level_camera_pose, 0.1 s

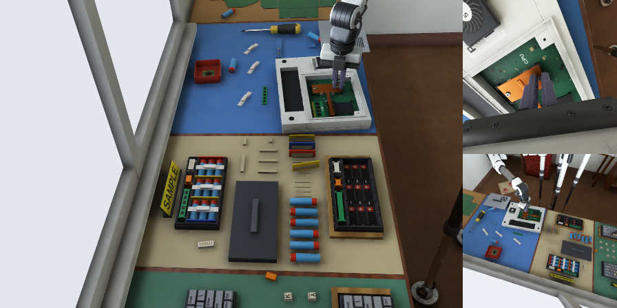R 252 876 1186, -1 100 0, 95 1 -30, 8. Base. Camera 1679, -5 69 72, 100 8 0
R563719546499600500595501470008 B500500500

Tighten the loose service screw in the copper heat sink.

R563719547500600501563501423000
